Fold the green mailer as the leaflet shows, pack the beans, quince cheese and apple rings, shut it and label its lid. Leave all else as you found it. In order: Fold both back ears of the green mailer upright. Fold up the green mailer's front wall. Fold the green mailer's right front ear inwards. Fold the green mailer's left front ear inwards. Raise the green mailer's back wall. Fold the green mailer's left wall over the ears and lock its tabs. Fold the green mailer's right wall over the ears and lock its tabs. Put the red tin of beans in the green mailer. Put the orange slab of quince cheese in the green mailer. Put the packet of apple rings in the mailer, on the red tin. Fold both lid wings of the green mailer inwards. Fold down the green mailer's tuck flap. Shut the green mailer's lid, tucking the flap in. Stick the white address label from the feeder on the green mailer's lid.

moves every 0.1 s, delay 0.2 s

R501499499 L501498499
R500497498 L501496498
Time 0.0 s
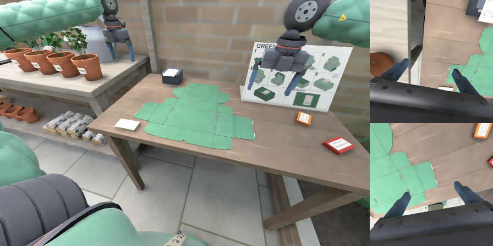C543 R573561359500600500594500465110e671523281 L419557435500600500594500465110e340522337 E521542

R500492498e498496504 L500491498e504492504
R500485499e498489504 L500485498e504485504
R501479499e498483504 L501478499e505479505
R501475498e498482504 L501474498e505478506
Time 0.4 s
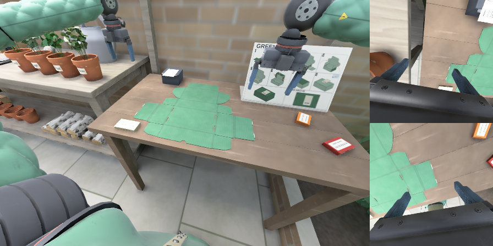C543 R573560359500600500594500465110e671524281 L419556434500600500594500465110e340523337 E521542

R501474499e498481504 L501473499e505477505
R500478499e498483505 L500478499e504479505
R500480499e498483505 L500480499e504479505
R500479499e499482504 L500479499e504477505
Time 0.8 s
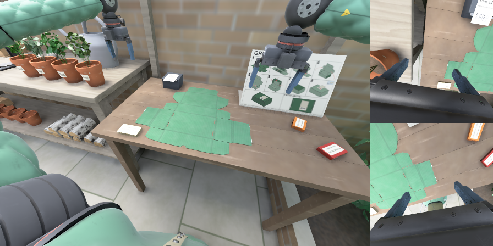C543 R573558359500600500594500465110e670523281 L419555435500600500594500465110e340523337 E521542

R501478499e499481504 L501476498e504476505
R501476498e498479504 L501474498e504475505
R501476498e498479504 L501475498e505475505
R500477498e498481504 L500477498e505476505
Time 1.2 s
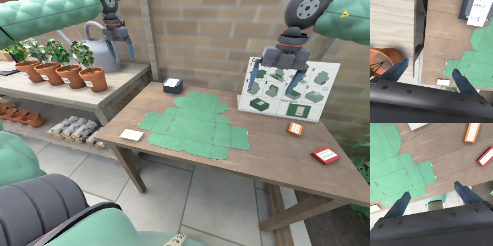C543 R573559359500600500594500465110e671524281 L419556434500600500594500465110e340523337 E521542

R500479499e498483505 L500478499e504477505
R500478499e498481505 L501477499e505476505
R501478499e498481504 L501477498e505477505
R501478498e498482504 L501478498e505478505
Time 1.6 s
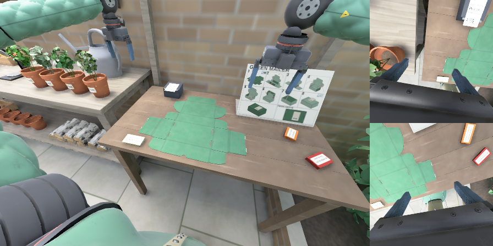C543 R573559359500600500594500465110e671524281 L419556434500600500594500465110e340523337 E521542

R501481498e499485504 L500481498e504480505
R501485498e499485505 L501484499e504480505
R500491499e499491505 L501490499e504486505
hold
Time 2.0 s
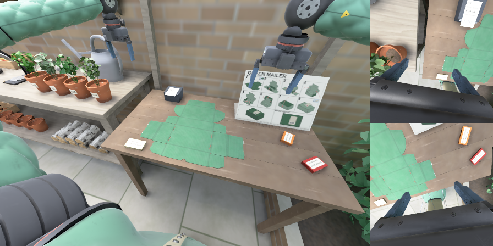C543 R573559359500600500594500465110e671523281 L419556434500600500594500465110e340523337 E521542

L500499498
R501498498
R501498498
hold
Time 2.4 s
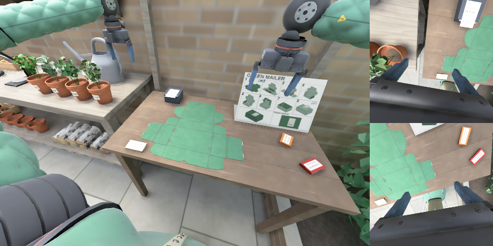C543 R573561359500600500594500465110e671523281 L419557434500600500594500465110e340523337 E521542

L501497498 B496501501
B486504504
B472509508
B459513511
B449516513
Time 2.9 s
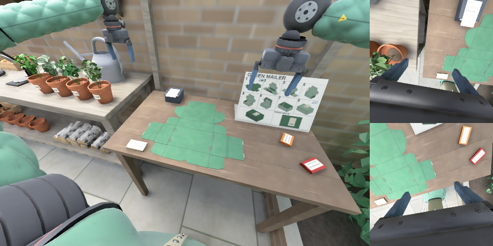C543 R573561358500600499594500465110e670523279 L418558434500600499594500465110e338522335 E521542

B442517515
B441518516
B443517516
B449515514
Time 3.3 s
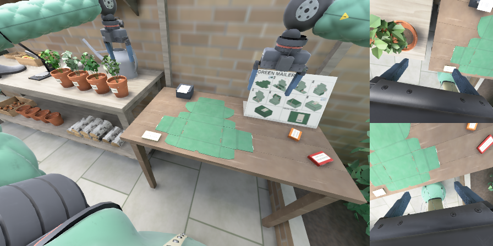C543 R572560358500600500594500465110e671522280 L418557433500600500594500465110e339523335 E521542

B458513512
B470510509
B485505505
hold
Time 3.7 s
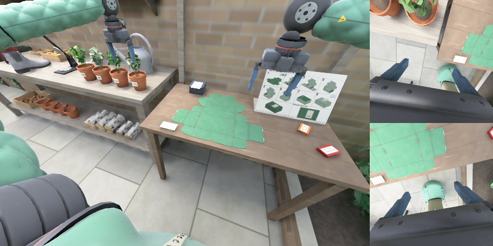C543 R574561359500600500594500465110e672524282 L420557435500600500594500465110e341522338 E521542

hold
hold
hold
hold
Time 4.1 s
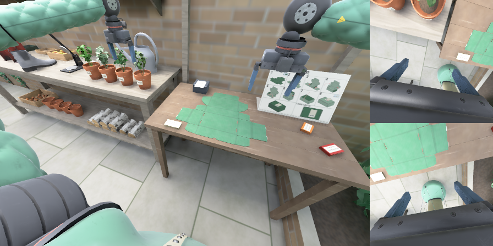C543 R574561360500600499594500465110e671524281 L420558435500600499594500465110e341522338 E521542

hold
hold
hold
hold
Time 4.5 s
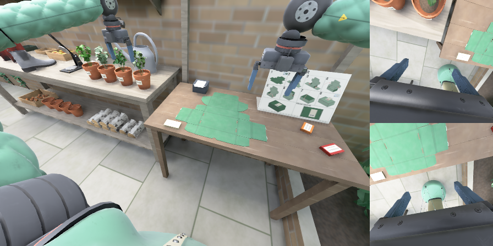C543 R573561359500600500594500465110e671523281 L419557434500600500594500465110e340523337 E521542

hold
E496499
E476493
E446485
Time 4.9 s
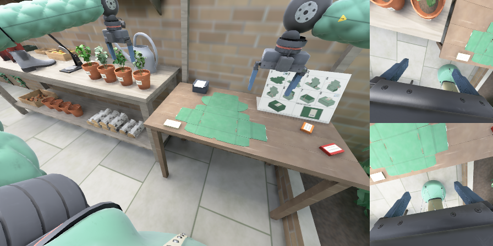C543 R573561359500600500594500465110e671523280 L419557434500600500594500465110e340522337 E521542

E416477
E401473
E408475
E435482
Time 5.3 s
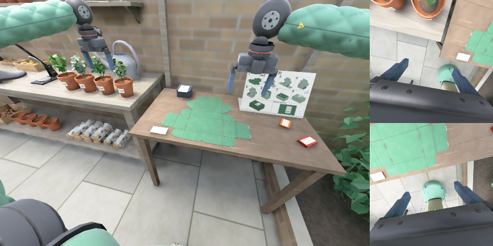C540 R550562369500600500598500482110e660524309 L385558417500600500598500482110e325523308 E511540

hold
hold
hold
hold
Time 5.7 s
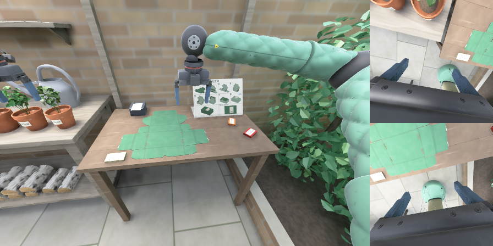C535 R505563378500600500599500513110e628525355 L334559372500600500599500513110e310525248 E492535

hold
hold
R503508515500500501482 L508501515508506502496
R506519533500500502460 L515504531517512504492
R510529546500500502460 L521505541522517505500
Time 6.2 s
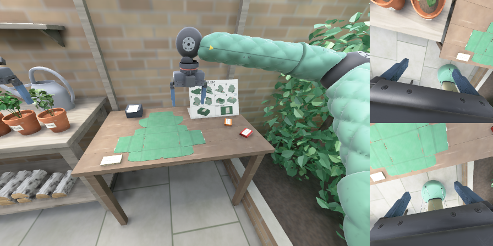C535 R503563378500600500599500515110e626526357 L331560369500600500599500515110e310525245 E491534

R513534549500500502460e500522505 L524503543523519505495e501501510
R516537549 L529498545525521507500e502500511
R519537546501500500460 L534493546527524508493e502501513
R521540543501500500460 L542487547530528510500e502504514
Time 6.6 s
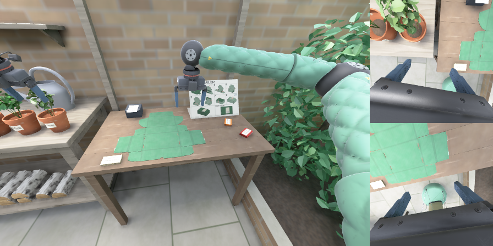C535 R506575395498600499599502515109e627534358 L339562384497596527600505494097e310526247 E491534

R523541542501500499460 L550481548534531513494e502504515
R526545540501500498460 L558475544536532515500e502504515
R525544538501500498460 L562469536536533516494e502503515
R509543538 L564466525536532517500e502505515
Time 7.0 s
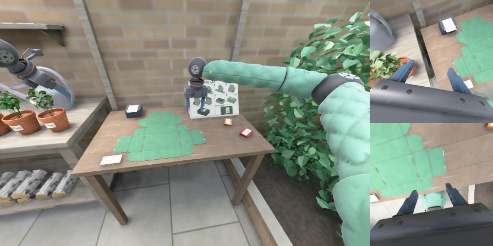C535 R513589412498600499599502515070e629542359 L352559402501581559592523467085e310527250 E491534

R491542539501500500460 L566465516536532518494e503504517
R480540540501500500460 L567465506536531519500e503504517
R480539539 L568464498537530520494e504503519
R483533533 L568466489538529521500
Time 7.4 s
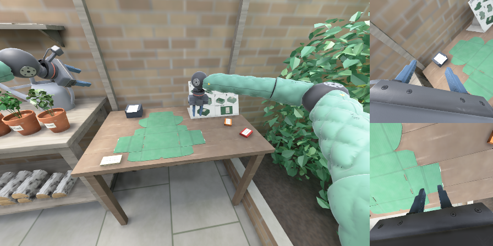C535 R517610430500600499599500515024e624550362 L380545416524540588556568454072e310529254 E491534

R488523525 L567470482538528522494
R493512514 L565475474538527523500
R498502504 L560481469538526522494
L555487465539525522500e506503522
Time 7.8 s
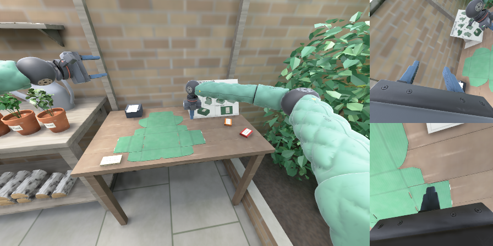C535 R511625444500600499599500515000e612557368 L408532413554505584516597484060e311532259 E491534

L551494464539524523494e507500523
L545502464539523523500e508500524
L541511463540524524494e508500524
L533519465539523523500e509498524
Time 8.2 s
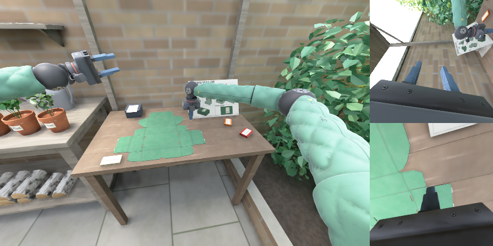C535 R510626446500600500599500515000e611558369 L430527400581488558487592536048e312533265 E491534

L529525465540523523494e510497525
L522533469540523524500e511497526
L516539474539523524495e512494526
L508545480537524524500e513493527
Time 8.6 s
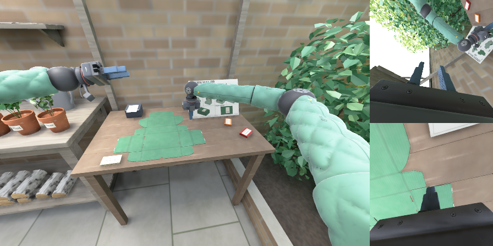C535 R510626446500600500599500515000e611558369 L444534386597496523483551584036e315532271 E491534

L501550485537525525494e513492526
L493554493536525525500e514493527
L486555500535525525493e515492527
L478556508533526527500e516491527
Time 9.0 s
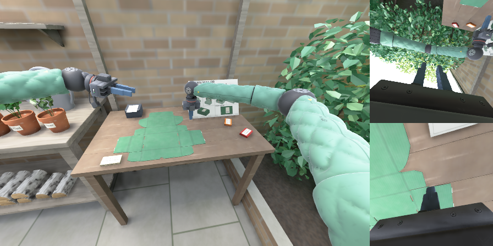C535 R510626446500600500599500515000e611558369 L448553377596526494507495600025e318529279 E491534

L470557515532527529494e518489528
L462555523530528530500e520487529
L456550529527527531496e521486529
L449545535525527533500e523484529
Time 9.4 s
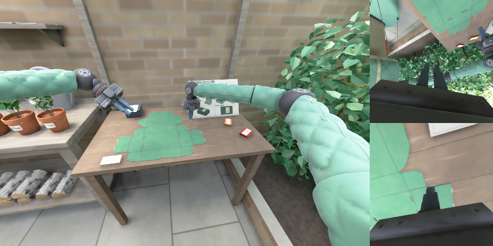C535 R510626445500600500599500515000e611558368 L438577380574565484551461577012e323525287 E491534

L445538538522525534493e524484529
L442529540517523535500e526483529
L444524542514521534500e529484532
L472527545508513522500e532497541
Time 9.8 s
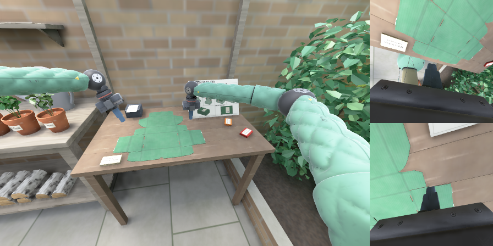C535 R510626445500600500599500515000e611557368 L418597394533594491589473536000e330519295 E491534

L502534547504505509500e536513551
L519540547e538525555
L522540545e539528552
L519533537501499500500
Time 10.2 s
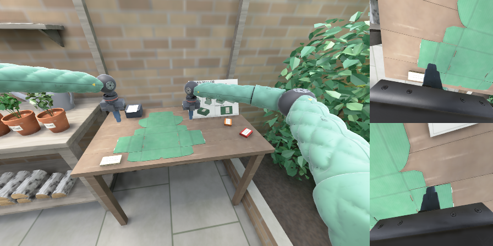C535 R510626446500600500599500515000e610558369 L405610413500600500599500515000e341516309 E491534

L516525529
L510512515
hold
L501498499
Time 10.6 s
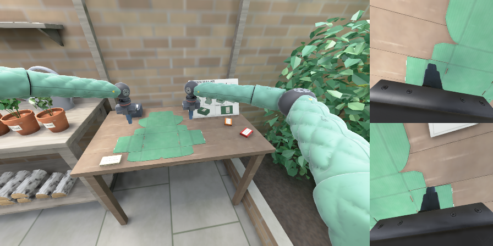C535 R510626445500600500599500515000e610557367 L411624429499600500599501515000e353524323 E491534

hold
hold
hold
hold
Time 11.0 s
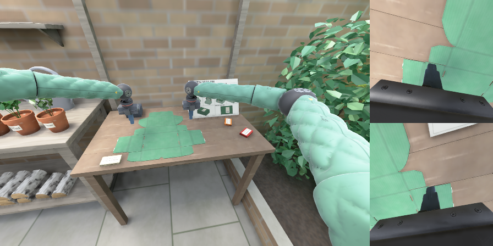C535 R510625445500600500599500515000e611557368 L412625430500600500599500515000e354525325 E491534

R500498498
L500497498
hold
R500498499
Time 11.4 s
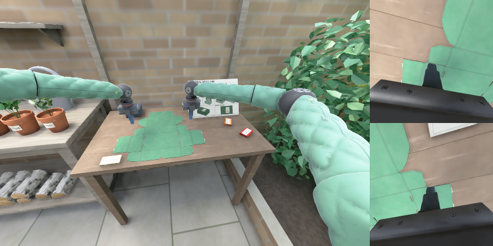C535 R510626445500600500599500515000e611557368 L412625430500600500599500515000e354525325 E491534

hold
R499506500 L501505500
R497519501 L503517501
R495529502 L504527502
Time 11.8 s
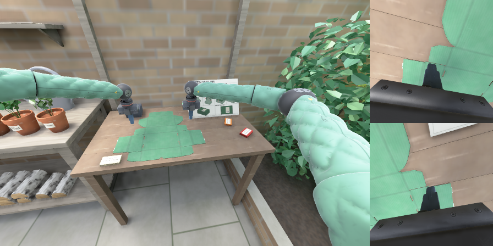C535 R509625445500600500599500515000e610557368 L412625430500600500599500515000e354525325 E491534

R495532501500499500500 L504531502e513522517
R496527500 L503527501
R498522499 L503523500
R498518499 L503519499
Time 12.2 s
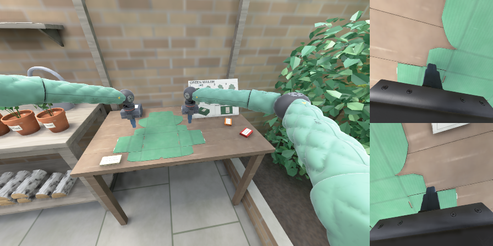C535 R508635446500600500599500515000e608562369 L414634431500600500599500515000e356530328 E491534

R498514499 L502516500
R499510499 L502511500
L501505500
hold
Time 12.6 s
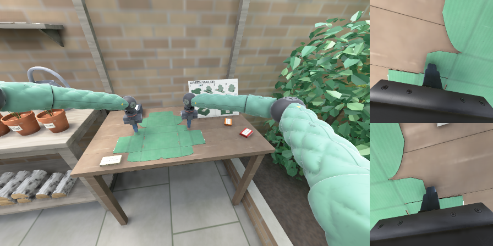C535 R507645446500600500599500516000e606567369 L415645432500600500599500515000e357535330 E491534

hold
R500501499 L500503499
R500502499 L500504499
L500505499
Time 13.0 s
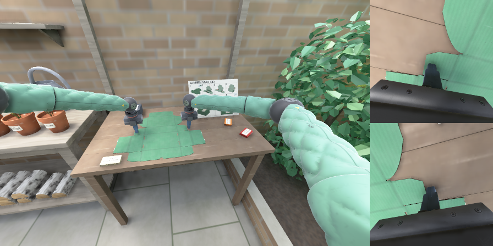C535 R507647446500600500599500516000e606568370 L415646432500600500599500515000e358536331 E491534

hold
hold
R496501499
R492500498
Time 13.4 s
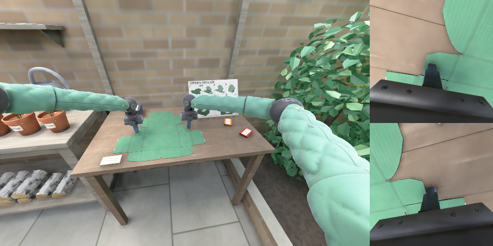C535 R506647447500600500599500516000e605568370 L415646433500600500599500515000e358536332 E491534

R490500498 L500505500
R493499498
R493492498
R492483498
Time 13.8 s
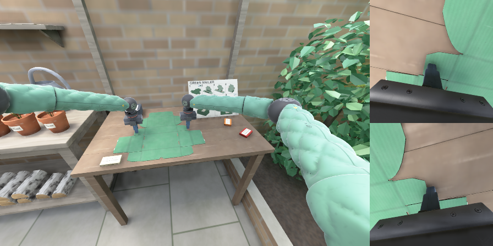C535 R505647447501600500599499515000e604568371 L414646433499600500599501515000e358537332 E491534

R488475497500500501500
R484472496
R477473495
R470477494
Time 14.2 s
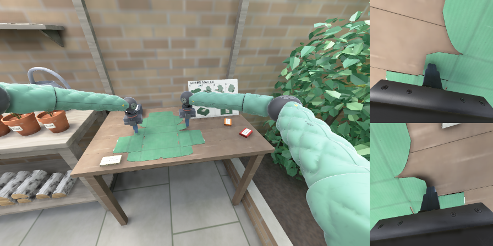C535 R503640446501600500599499515000e603566371 L414646433499600500599501515000e358536332 E491534

R463485493e472496508
R460495492
R464501494
R468506494 L501505498
